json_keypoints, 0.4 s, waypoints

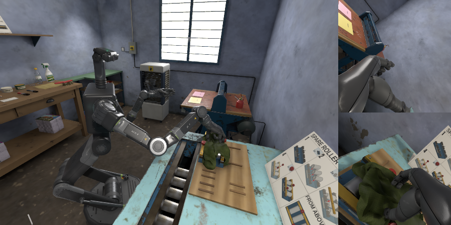R 640 -363 93, 4 -3 -100, 90 -44 5, 56, tips 15 11 125, 24 83 126, 6 82 125, -10 40 66, -22 39 59. L 522 143 259, 65 -75 10, -76 -65 4, 96, tips 15 12 123, 21 -106 124, 4 -106 125, -13 -107 122, -28 -104 102. Base. Camera 100 -1043 651, 30 86 -42, 95 -32 3
{"right": {"points": [635.5, -359.8, 213.3, 605.9, -346.3, 91.6, 674.4, -379.7, 95.2], "thumb": [14.6, 11.2, 124.6], "index": [23.8, 82.7, 125.6], "middle": [6.1, 82.3, 125.0], "ring": [-9.7, 40.1, 66.4], "little": [-21.6, 39.0, 59.4]}, "left": {"points": [444.2, 233.4, 247.1, 478.4, 105.4, 261.5, 566.3, 180.9, 256.6], "thumb": [15.0, 12.0, 123.1], "index": [21.1, -105.7, 124.2], "middle": [4.0, -106.2, 125.3], "ring": [-12.6, -106.9, 121.5], "little": [-28.1, -104.4, 102.2]}, "base": [0.0, 0.0, 0.000]}

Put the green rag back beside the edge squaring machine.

{"right": {"points": [635.6, -359.3, 211.5, 610.7, -349.1, 89.9, 670.3, -377.9, 93.4], "thumb": [14.8, 15.9, 124.4], "index": [23.8, 77.7, 125.6], "middle": [6.1, 76.3, 125.8], "little": [-21.4, 39.3, 58.6]}, "left": {"points": [443.8, 233.0, 246.8, 478.3, 105.1, 261.6, 566.1, 180.8, 256.5]}, "base": [-0.1, 0.0, 0.001]}
